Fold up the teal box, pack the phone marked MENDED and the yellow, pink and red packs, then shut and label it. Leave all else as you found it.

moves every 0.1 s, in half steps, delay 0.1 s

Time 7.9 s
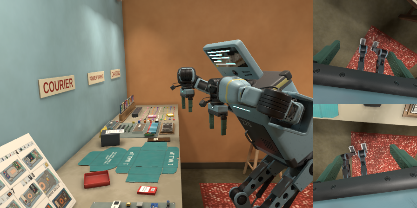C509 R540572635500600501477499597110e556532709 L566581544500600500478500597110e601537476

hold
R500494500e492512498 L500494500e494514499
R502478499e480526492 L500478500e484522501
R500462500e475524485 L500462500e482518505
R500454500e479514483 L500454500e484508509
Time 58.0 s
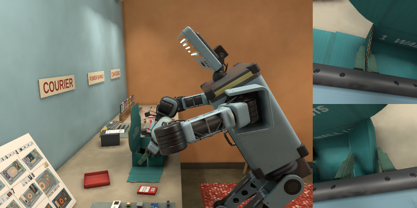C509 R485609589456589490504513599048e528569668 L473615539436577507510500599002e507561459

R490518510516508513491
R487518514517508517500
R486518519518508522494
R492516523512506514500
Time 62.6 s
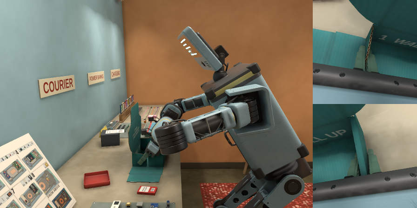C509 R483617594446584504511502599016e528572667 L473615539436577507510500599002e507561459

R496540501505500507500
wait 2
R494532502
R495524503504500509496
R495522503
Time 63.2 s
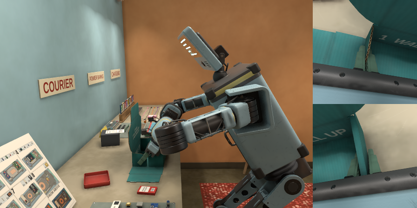C509 R484617594446584504510501599016e528572667 L473615539436577507510500599002e507561459

R495524503504502509496
R495524503506502508497
R495524503505502507497
hold
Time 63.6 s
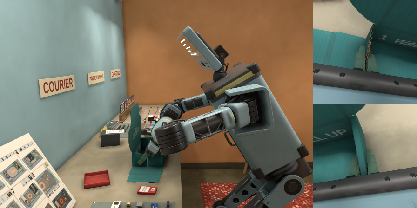C509 R483617594446584505510501599011e528572667 L473615539436577507510500599002e507561459

R497526502503500508497
R496532501
R496540501503500508500
R496542501
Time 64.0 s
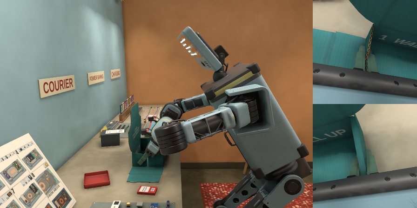C509 R483617594446584505511501599009e528573666 L473615539436577507510500599002e507561459

hold
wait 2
R496544501e506514498
hold
hold
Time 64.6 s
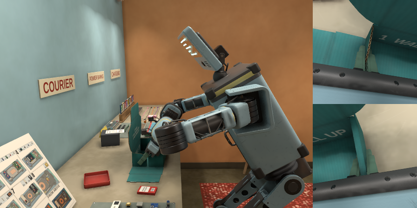C509 R483617594446584505511501599009e528572666 L473615539436577507510500599002e507561459

hold
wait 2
R496544501503500508504
hold
hold
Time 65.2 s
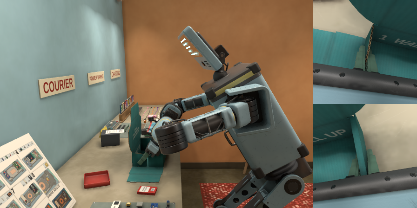C509 R484617594446584505511501599013e528572667 L473615539436577507510500599002e507561459

hold
hold
hold
R495540506513500508513
R495540511525500507527
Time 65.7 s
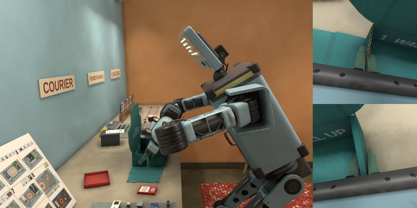C509 R484617594447584506510499599015e527572666 L473615539436577507510500599002e507561459

R496540512529500507500
R495540511526500506500
R496542508517502507500
R493544505511502509500
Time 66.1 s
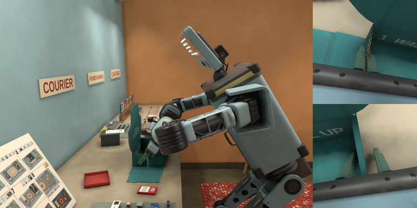C509 R484617596448584517509486599040e525571662 L473615539436577507510500599002e507561459

R494548502
R494550502
hold
R494550502
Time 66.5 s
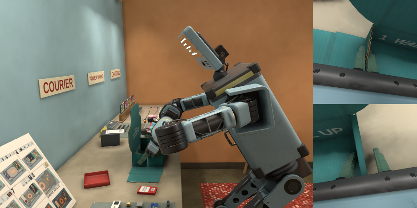C509 R484617596448584517509485599040e525571662 L473615539436576507510500599003e507561459

hold
hold
R494542499498502511500 L499508496499500498523
R494536495489502512493 L498494494
R495528493483502514500 L501480494499500498500
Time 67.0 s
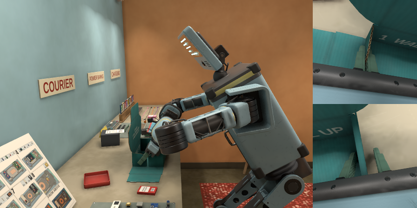C509 R484617595448584514509489599040e526572664 L473615539437577507510500599017e507560458

R495524493483504514493e517516517 L505466497499500496500
R496524498491504511500 L512448496499500488500
R497524499498502508493 L520430491497500482500
L524428471496500473500
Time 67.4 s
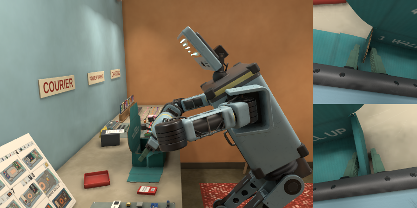C509 R483617594446584505510501599021e527572666 L475606538441581506510500599025e507554456

R498526501503500508493 L525442448496500466497e524450457
L517470423497500461500e540464435
R498526501502500506495 L509496404496500459493e550484431
L502520394496500459500e554500434
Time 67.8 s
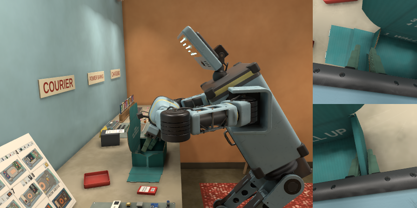C509 R483617594445584505510500599010e528572666 L480595525463593504511500599018e515547444

R498526501502500506497 L494532392496500459493e551506443
L491538399495500462500e541510457
R498526501500500507497 L490536412496500469496e529510472
R498526501500500507497 L493528437497500478500e519508482
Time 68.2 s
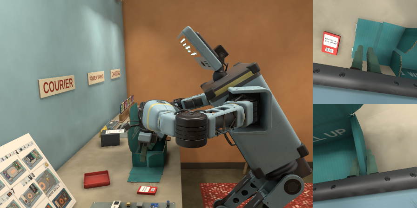C509 R483617594446584506511500599009e528572666 L479602503490600501511500599004e524548435

L494518460499498484497
L496510481
hold
hold
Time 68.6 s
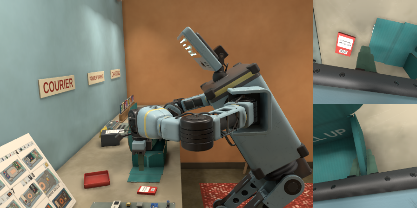C509 R483617594446584505511501599009e527572666 L478604495500600500510500599000e525549433

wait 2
L498504501
L497504502
L497504502
hold
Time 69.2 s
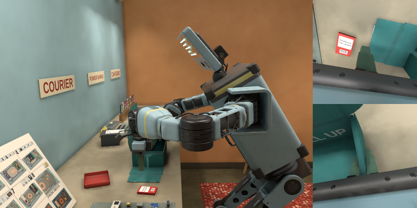C509 R483617594446584505511501599009e527572666 L478605495500600500510500599000e525549434

hold
hold
L498512501
L500524500
L500536500
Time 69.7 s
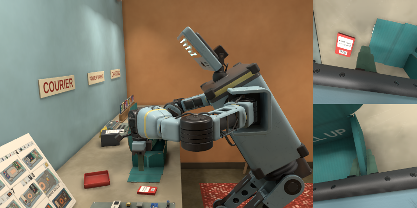C509 R483617594446584505511501599009e527572666 L478606495500600500510500599000e525550434

L500542500
L500546500
L500544500
L500536500
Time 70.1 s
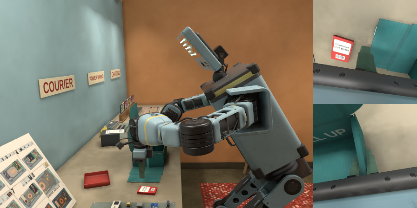C509 R483617594446584505511501599009e527572666 L479615495500600500510500599000e525554434

L500528500
L500518500
L497512499
hold
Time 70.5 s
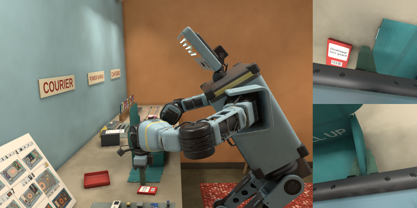C509 R483617594446584505511501599009e527572666 L479620495500600500510500599000e525555434

hold
L497502507
L499502513
L499504516
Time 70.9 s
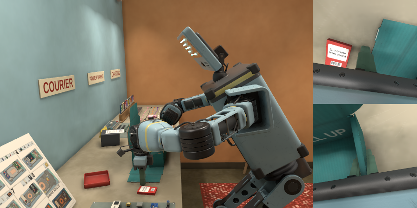C509 R483617594446584505511501599009e527572666 L479620496500600500510500599000e525555434

L499506513
L500504510
L500500510
L500498507e495492506
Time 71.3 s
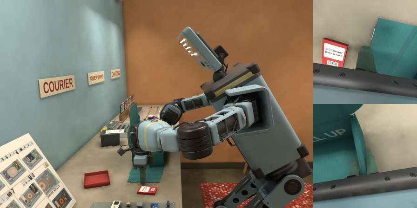C509 R483617594446584505511500599009e527572666 L479620497500600499510501599000e524556435

L500492507
L500488510502500499500
L500486510
L499482513509500499500
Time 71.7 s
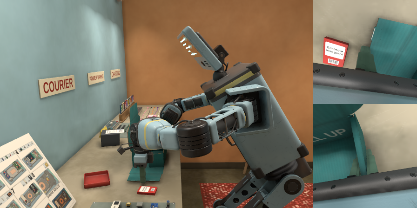C509 R483617594446584506511500599009e528572666 L479618498500600499510501600000e523554435

L500478514516500499500
L501478516518502497500
L501478519518502497500
L502476520525500497500
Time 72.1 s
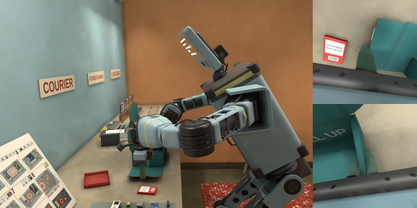C509 R483617594446584506511500599009e528572666 L479613499501600509510491599000e526553433

L502476523534500496500
L502478528538500498500
L501482533539500500510
L502490538542500500507
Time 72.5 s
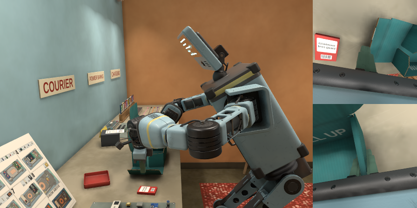C509 R483617594446584505511500599009e528572667 L480608504502594533510467594006e531554429

L501496536540502501509
L502498535537502501500
L501496540533502502531
L501488548526502506500
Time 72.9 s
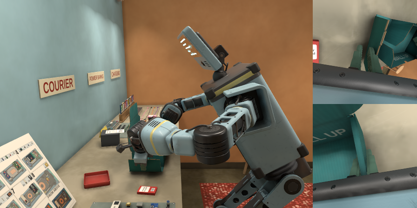C509 R483617594446584505511500599009e528572667 L481607511502582557511443581028e535557427

L502482555518502509532e493502505
L501482560511500509500e484500511
L501486565504500509521e474500518
L503492571e462504529
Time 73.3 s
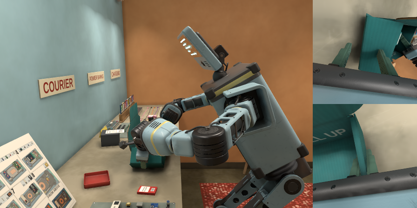C509 R483617594446584505511501599009e528572667 L481603524496576565516436576069e532557429

L506498579e453506537
L512504584501500504500e456508538
R498526501502500506497 L520508581498500508500
R498526501502500506504 L512510552486498512500
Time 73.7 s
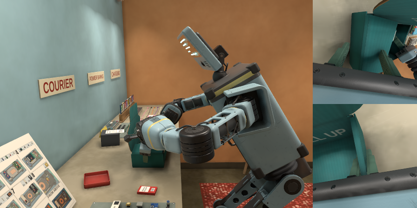C509 R483617594446584505511500599009e527572666 L484603541493576565518437576070e523559436

L500510522474496515495
L492508506468492517500
L490510502465492517496
L487512502468490517500
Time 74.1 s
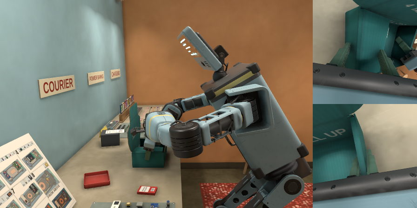C509 R483617594446584506511500599009e527572666 L484605544481586547521457588061e516556444

L488516501469490519496
L487518499469490519500
L487518499471490518495e469488546
L489516498478490518500
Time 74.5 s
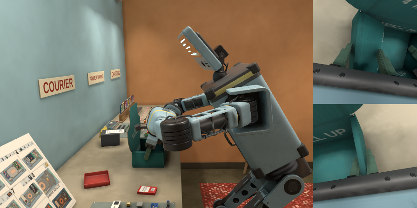C509 R483617594446584506511500599009e527572666 L482607543466590525518480596052e509554453

L489516498484492516494
L489518495486492515496
L487520495487492516492
L485520489485492520500
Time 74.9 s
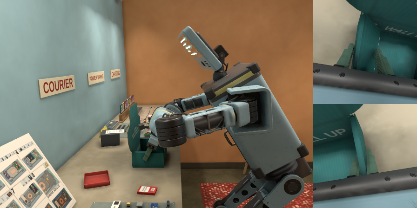C509 R483617594446584506511500599009e528572666 L480610542453587513514493599047e506554458

L484518484487492524486
L489516484493494517500
L493514483497498507494
L496516491
